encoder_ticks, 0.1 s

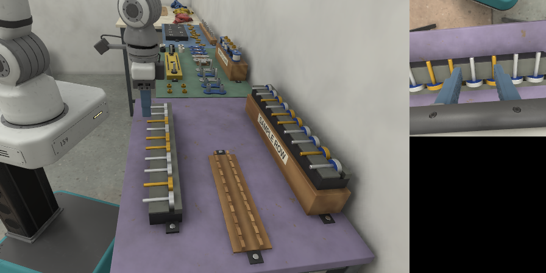R joints -3 4 135 1 41 -21, 393 20 98, -1 1 -100, -40 92 1, 44. Torso joints 433. Camera 653 -493 404, -17 81 -57, 97 25 7
2011,2097,3589,2054,2513,1815,44,433

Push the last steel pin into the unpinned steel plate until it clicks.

2084,2143,3606,2048,2448,1746,8,433
